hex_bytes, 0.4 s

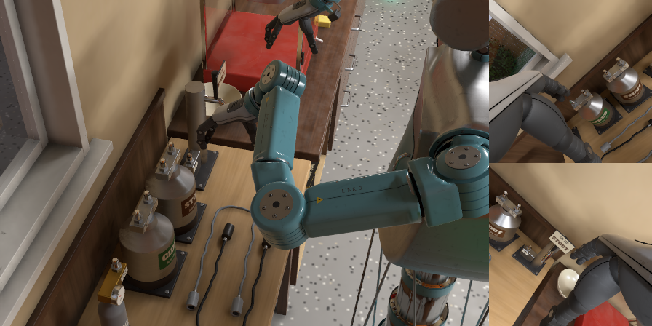R 127 961 1470, 0 100 0, -97 0 24, 96, tips 15 -12 123, 21 106 124, 4 106 125. L -20 958 1086, 0 100 0, 97 0 -24, 96, tips 15 12 123, 21 -106 124, 4 -106 125. Base. Camera 2148, 0 68 73, 100 -1 0

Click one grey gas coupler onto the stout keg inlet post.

8047FE9DF8008008000008008008008008008008008008007FD7F69E1800800800000800800800800800800800800800800800800
